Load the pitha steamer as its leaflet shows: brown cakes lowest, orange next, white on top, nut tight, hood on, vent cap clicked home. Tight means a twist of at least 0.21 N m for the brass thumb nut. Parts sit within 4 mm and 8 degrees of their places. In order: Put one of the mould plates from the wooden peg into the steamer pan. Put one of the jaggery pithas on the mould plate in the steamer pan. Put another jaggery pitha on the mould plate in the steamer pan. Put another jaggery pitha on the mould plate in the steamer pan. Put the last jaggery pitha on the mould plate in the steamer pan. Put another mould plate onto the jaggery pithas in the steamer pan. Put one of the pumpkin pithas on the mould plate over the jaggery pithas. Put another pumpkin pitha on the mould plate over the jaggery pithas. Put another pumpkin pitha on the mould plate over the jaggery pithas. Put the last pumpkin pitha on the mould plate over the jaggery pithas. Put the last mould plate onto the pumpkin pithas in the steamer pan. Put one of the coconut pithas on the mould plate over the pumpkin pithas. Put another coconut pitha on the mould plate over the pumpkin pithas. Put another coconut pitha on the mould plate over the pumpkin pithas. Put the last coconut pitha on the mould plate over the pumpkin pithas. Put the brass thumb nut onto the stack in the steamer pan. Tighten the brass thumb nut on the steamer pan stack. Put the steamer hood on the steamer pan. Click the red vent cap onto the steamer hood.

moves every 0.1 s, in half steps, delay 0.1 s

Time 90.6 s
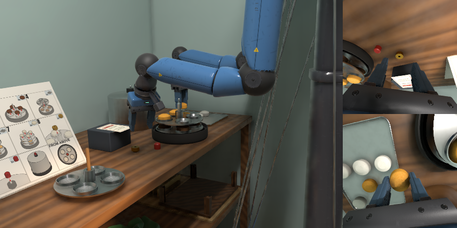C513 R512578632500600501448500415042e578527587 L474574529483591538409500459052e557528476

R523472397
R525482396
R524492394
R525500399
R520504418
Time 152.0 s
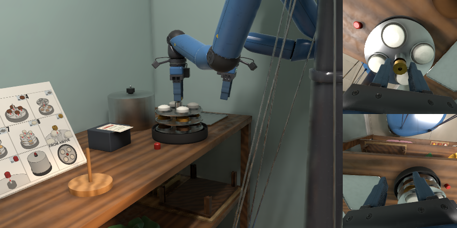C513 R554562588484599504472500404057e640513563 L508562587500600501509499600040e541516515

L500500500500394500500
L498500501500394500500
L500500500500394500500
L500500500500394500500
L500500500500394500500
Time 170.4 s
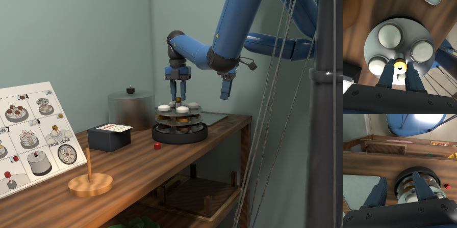C513 R554562588484599504472500404057e639513563 L508562587500600500592500461027e541516515

L500500500500606500500
L502500499500606500500
L502500499500606500500
L502500499500606500500
L502500499500606500500
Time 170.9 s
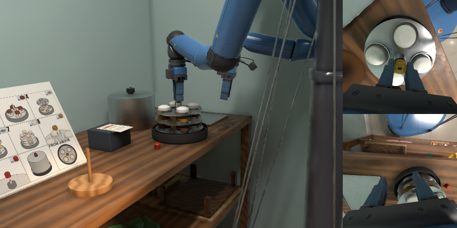C513 R554562588484599504472500404057e639513563 L508562587500600500515500401027e541516515

L502500499500606500500
L502500499500606500500
L500500497500606500500
L500500497500606500500
L500500497500606500500
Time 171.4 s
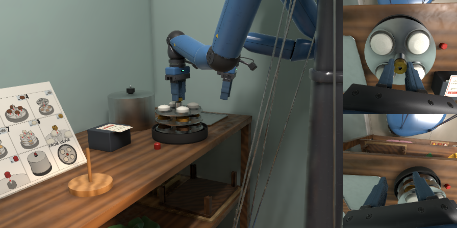C513 R554562588484599504472500404057e640513563 L508563587500600500424500434027e541516516

L500500497500608500500
L500500497500606500500
L500500497500606500500
L499500496500606500500
L499500496500606500500
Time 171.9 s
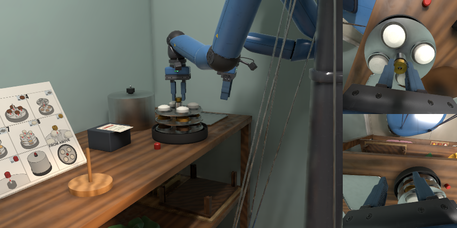C513 R554562588484599504472500404057e640513563 L508563587500600500405500530027e541516516

L499500496500606500500
L497500497500606500500
L497500497501606502500
L497500497501606502500
L497500497500606500500
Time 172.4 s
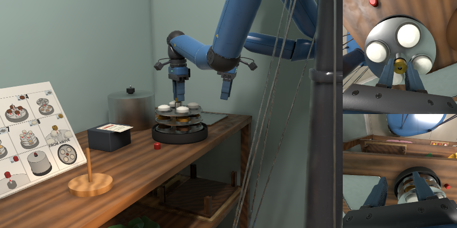C513 R554562588484599504472500404057e640513563 L508563587500600500475500597027e541516515

L497500497500606500500
L499500498500602500513
L497500500500584500500
L497500500500564500500
L497500500500536500500
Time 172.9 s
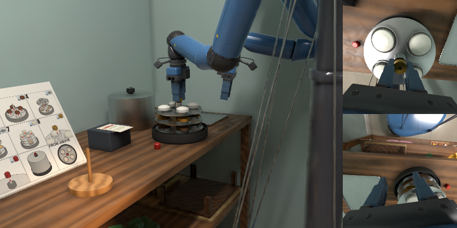C513 R554562588484599504472500404057e639513563 L508563587500600500563500577027e541516515

hold
hold
hold
L502498499
hold
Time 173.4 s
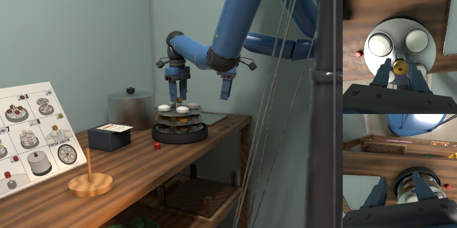C513 R554562588484599504472500404057e639513563 L508563587500600500575500566040e541516516

hold
hold
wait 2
L500500500501476502500
L500500500501448502500
L500500500500422500500
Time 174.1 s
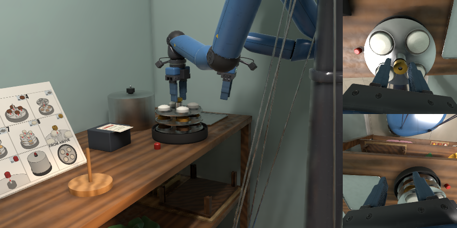C513 R554562588484599504472500404057e640513563 L508563587500600500566500576040e541516515

L500500500500402500500
L500500500500394500500
L500498500500394500500
L500498500500394500500
L500500500500394500500
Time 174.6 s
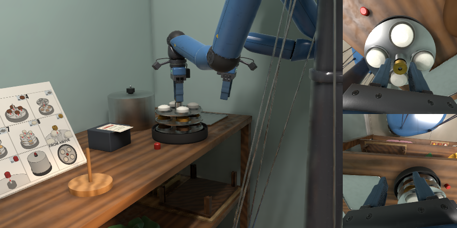C513 R554562588484599504472500404057e640513563 L508563587500600500478500598040e541516515

L500500500500394500500
L500500500500394500500
L500500500500392500500
L500500500500392500500
L500498500500394500500
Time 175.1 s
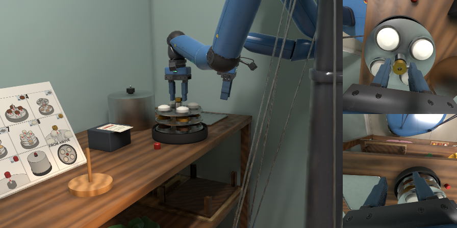C513 R554562588484599504472500404057e640513563 L508563587500600500403500522040e541516516

L502498499500394500500
L502500499500394500500
L500500500500394500500
L500500500500394500500
L500500500500394500500
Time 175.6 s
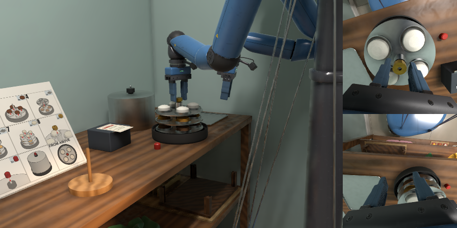C513 R554562588484599504472500404057e640513563 L508563587500600499422499437040e541516516

L500500500500392500500
L500498500501394502500
L500498500501394502500
L500500500500394500500
L500500500502394499500
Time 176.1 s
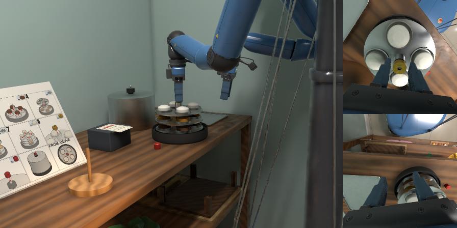C513 R554562588484599504472500404057e640513563 L508563587500600500513500401040e541516516

L500500500500396500460
L500500500500414500500
L500498500500436500500
L502500499500464500500
L500500500
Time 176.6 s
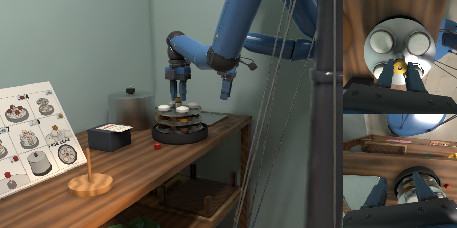C513 R554562588484599504472500404057e640513563 L508563587500600500580500440028e541516516

hold
hold
hold
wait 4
L500502500
hold
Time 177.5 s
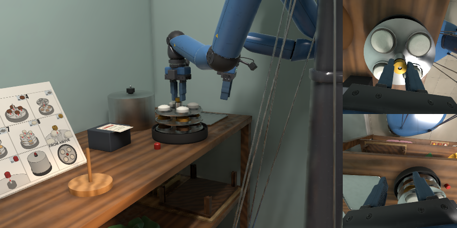C513 R554562588484599504472500404057e640513563 L508563587500600500580500440028e541516516

hold
L502502499500522500500
L502502499500550500500
L502502499500574500500
L502502499500592500500
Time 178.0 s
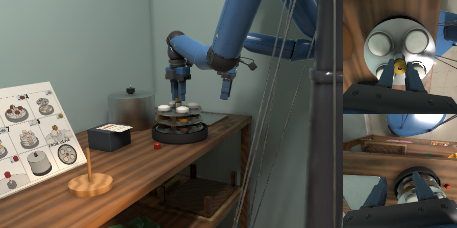C513 R554562588484599504472500404057e640513563 L508563587500600500563500422027e541516516

L502502499500600500500
L502502499500602500500
L502500499500602500500
L502500499500602500500
L502500499500602500500
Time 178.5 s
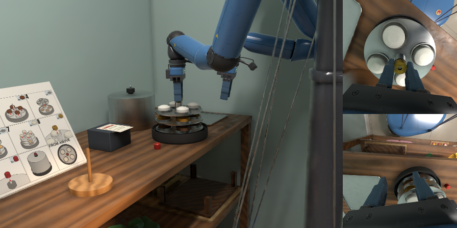C513 R554562588484599504472500404057e639513563 L508563587500600500475500403027e541516516

L500500497500600500500
L500500497500600500500
L500500497500600500500
L500500497500602500500
L500500497500600500500
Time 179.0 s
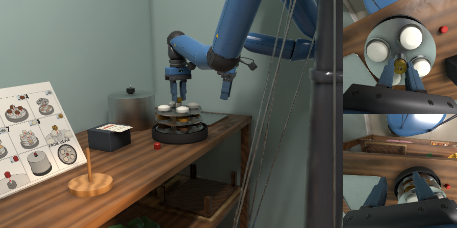C513 R554562588484599504472500404057e640513563 L508563587500600500403500475027e541516515

L500500497500600500500
L500500497500600500500
L500500497500600500500
L500500497500602500500
L500500497500602500500
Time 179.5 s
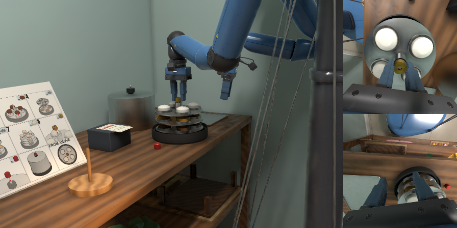C513 R554562588484599504472500404057e640513563 L508563587500600500418500557027e541516515

L499500498500598500500
L499500498500582500500
L499500498500562500500
L502500499500536500500
hold
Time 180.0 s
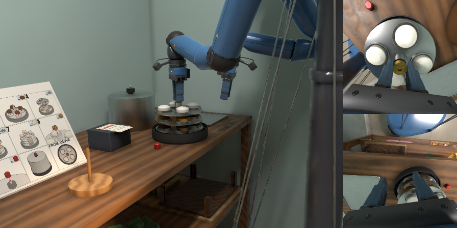C513 R554562588484599504472500404057e639513563 L507563587500600500477500597029e541516515

hold
L502500499500502500515
hold
hold
hold
hold
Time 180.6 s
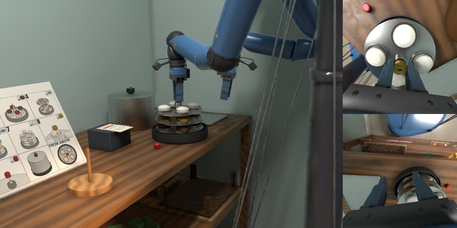C513 R554562588484599504472500404057e640513563 L508563587500600500480500598042e541516515

hold
L500498500
hold
hold
R473496512502502506505 L500476500
R444492526506506510500 L496450501501498502500
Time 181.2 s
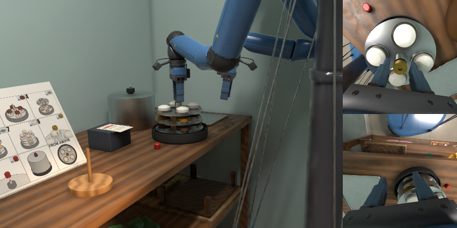C513 R553562589483598505472500404057e640513563 L508562587500600500480500598044e541516515

R421488537509510514500 L477436504505490503500
R408486543508510516500 L453434506508482504500
R402486545510510518500 L430442507504474502500
R402486545510512518500 L417454507499466498500
R401484546510512518500 L411460506499464498500
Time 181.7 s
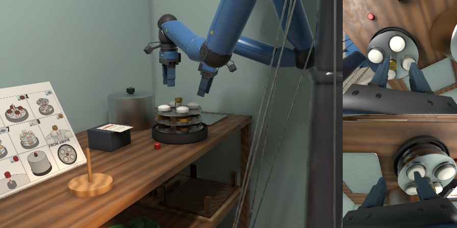C513 R530559600470594515463503407062e624522567 L496546588498600504464496593044e536513519

R404484547510512518500 L411460506499464498500
R404484547511510519500 L411458506499464498500
R404482544511510519500 L410458505499464498500
R404482544510512518500 L410458505497464500500
R404484544508512519500 L410460508497464500500
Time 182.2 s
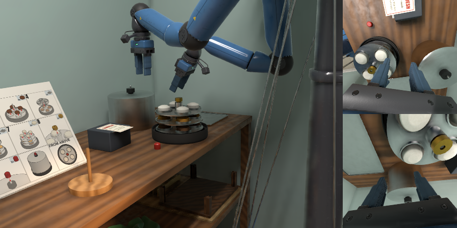C513 R500554614456585528451504413062e599528575 L469534590499600501432499573044e517496529

R404484547510510521500 L413460508500466500500
R405482545511510519500 L417462507500466500500
R405482545510512518500 L436468504500474500500
R407482544510512518500 L457476502500482500500
R408482543510510518500 L479488500500490500500
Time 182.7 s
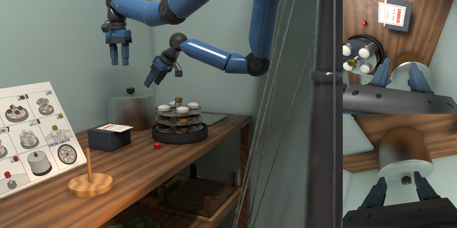C513 R476550626447575540442502418062e583528580 L450526592500600500415500553044e505479534

R411484540510510518500 L493496501
R430486532507508515500
R451490523506506510500
R476494512
hold
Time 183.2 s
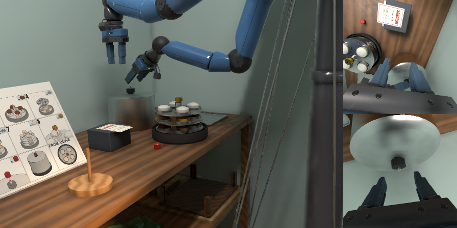C513 R457546635442565549436500423062e567525584 L448525592500600500414500551044e503475534

hold
hold
hold
hold
R491520508
R482538515
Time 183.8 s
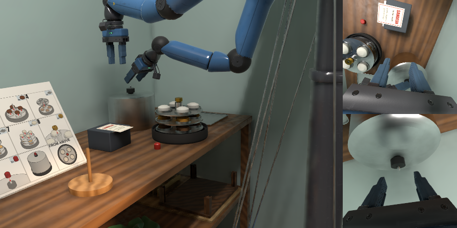C513 R457546635441564549436500423062e567525585 L448525592500600500414500551044e503475534

R483540517
R486536512
R491532508
R494528505
R498516501
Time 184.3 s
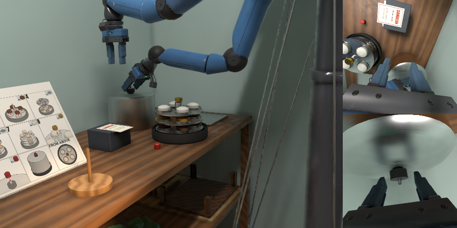C513 R453556639441564549436500423062e563524586 L448525592500600500414500551044e503475534

hold
hold
R500500500498500501460
R500500500500500500460
R500500500500500500460
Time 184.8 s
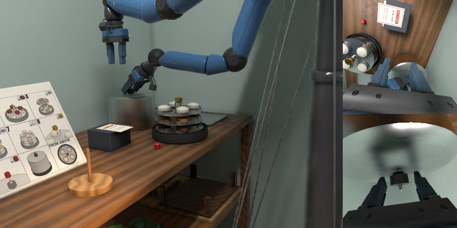C513 R452559639441564549436500423062e563524586 L448525592500600500414500551044e503475534

R500498500
R500498500500500500460
R502500499500500500461
hold
hold
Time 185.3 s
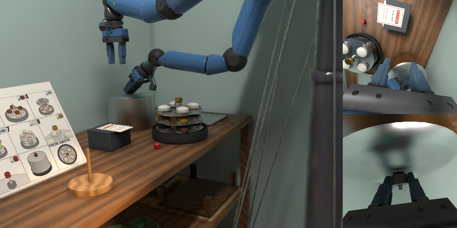C513 R452559639441564549436500423037e563524586 L448525592500600500414500551044e503475534

R500484500
R500458500
R503426500
R512404495
R526398491500500500500
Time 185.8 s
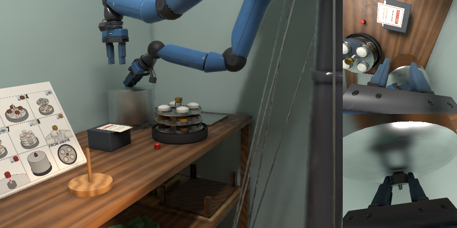C513 R453548639442565548436500423037e563524586 L448525592500600500414500551044e503475534

R544402484500502497500
R563418479499504496500
R578434474499504496500
R587448469498504494500
R592456467498506494500
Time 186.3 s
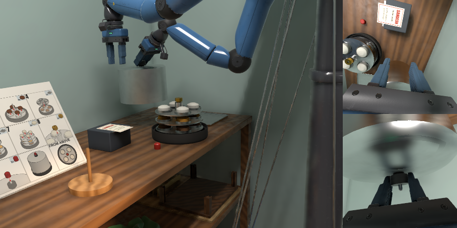C513 R471525632446569548434502425037e569526584 L448525592500600500414500551044e503475534

R593462461498506494500
R591466456499504496500
R586470444500504497500 L502498499
R579478432502506499500
R568488422503506503500
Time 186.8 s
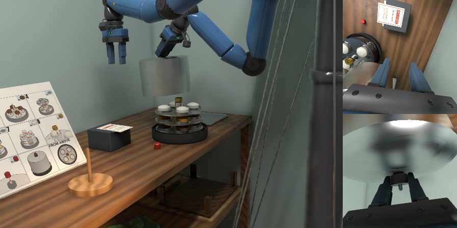C513 R493518620451572550431503428037e580528580 L448525592500600500414500551044e503475534

R556496414502504506500
R542504407504504507500
R530512405505504509500
R518514415503502510500
R510512434502500509500
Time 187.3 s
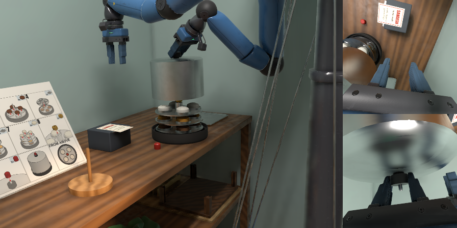C513 R505519596449566555428501431037e596528579 L448525592500600500414500551044e503475534

R505508459
R502504483501500502500
hold
R502498499
hold
R502506499
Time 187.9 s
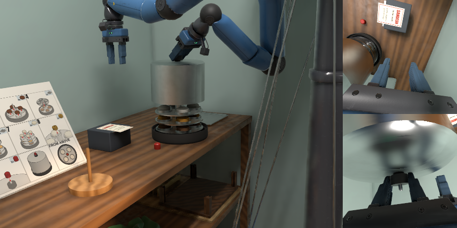C513 R506521589447564555427500431037e598528580 L448525592500600500414500551044e503475534

R502522496
R502536496
R502546499
R503554500
R502562499
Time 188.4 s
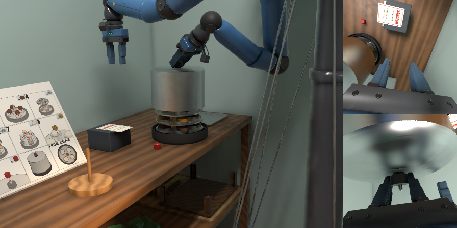C513 R506530589447564556427500431037e605527583 L448525592500600500414500551044e503475534

R502564499
R502562499
R502552499
R502536499
R503524500
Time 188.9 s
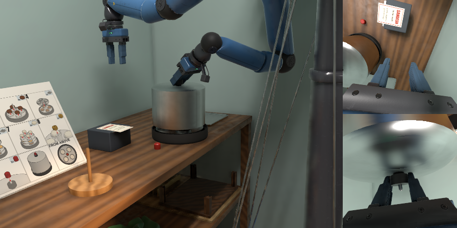C513 R506545589447564556427500431037e609526585 L448525592500600500414500551044e503475534

R502520499
R502516499500500500525
R502508499
hold
hold
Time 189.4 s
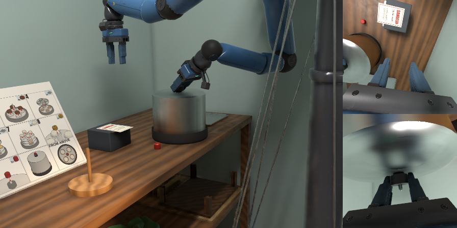C513 R506551589447564555428500431037e610526585 L448525592500600500414500551044e503475534

hold
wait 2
R500500500
hold
hold
R506478492 L514522486506490501496
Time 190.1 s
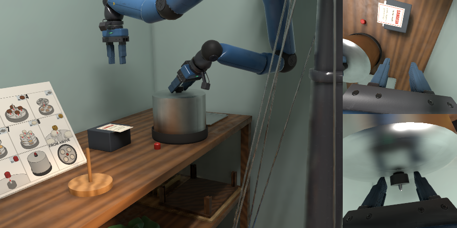C513 R506551589447564556428500431062e610526585 L448525592500600500414500551044e503475534

R516454484 L528544468508478501500
R520442478 L541564453513468500500
R526440478500498500500 L549570446516462500500
R548460486497488497500 L552578441517460499500
R572488499496478493500 L551576442517460499500
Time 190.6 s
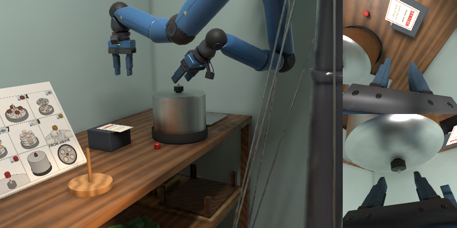C513 R510540585447564555428500430062e610526587 L456537583498600509405496530040e512498522

R584518510495470491500 L552576446516460500500
R588540518495466491500 L552576446516460500500
R587554516495468491500 L550576445517460502500
R578560513495470491500 L548574445517460502500
R566556510495474491500 L540564451514466498500
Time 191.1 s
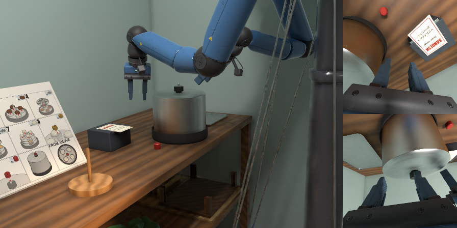C513 R532545587440571537449501414062e638511603 L470558568491597524401493491040e532520500

R556546508495478494500 L534554456512472498500
R549540506495480494500 L530550462511474501500
R538530505496486495500 L527542470508478501500
R523514502499492498500 L522534474508482501500
R518514500499494496500e516488398 L519532476507484499500
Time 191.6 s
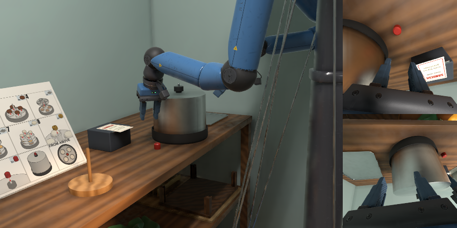C513 R547558589438576521468500405062e660495587 L480573556484594531407496464040e548527485

R517516502496494495500e502490355 L518532477507484499500
R510508502498496501500e488490351 L518530477506484501500
Re485496413 L522532474506484501500
L522530476507484499500
R500500500500498500500 L513518487506490501500
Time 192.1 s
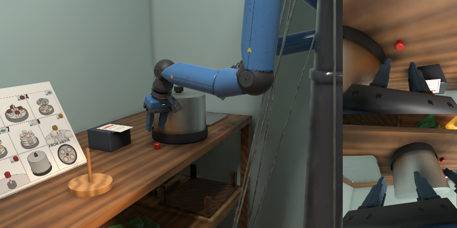C513 R550560589438576519471500404062e660493557 L485582549479591534414499449040e558529477

hold
hold
hold
hold
L498522504
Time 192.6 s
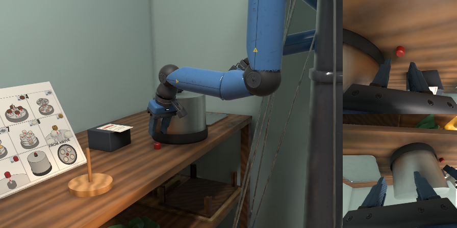C513 R550560590438576518472500404062e660493556 L487584548477591536416500445040e560529474

L499542511
L499544511
L496538508
L497532505
L498528504
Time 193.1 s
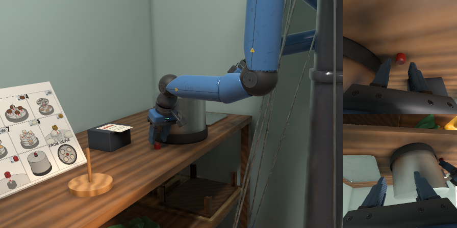C513 R550560589438576518472500404062e660493556 L486593550477591536416500446040e558529476

L498516501
hold
hold
L502500499500500500460
hold
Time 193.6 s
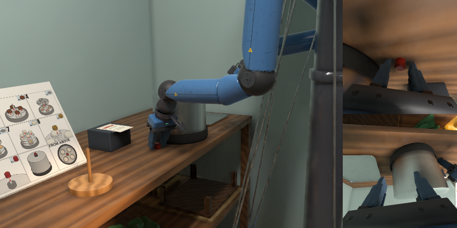C513 R550560589438576518472500404062e660493556 L486597550477591536416500446040e557529477

L500500500
hold
hold
hold
L500494500
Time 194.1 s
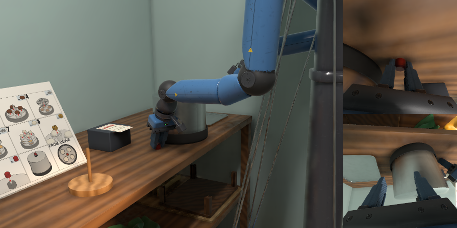C513 R550560589438576518472500404062e660493556 L486597550477591536416500446023e557529477

L500470500
L500444500
L500418500
L500400500
L501392502
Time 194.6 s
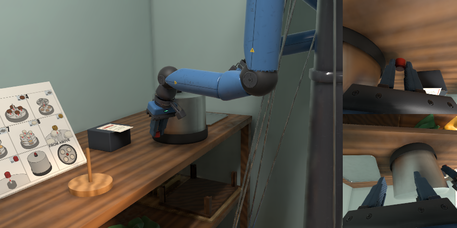C513 R550560589438576518472500404062e660493556 L486580550477590536416500445023e559529476

L504392507
L511396522499502498500
L518402537499504498500
L529412554500506500500
L538424567500508500500
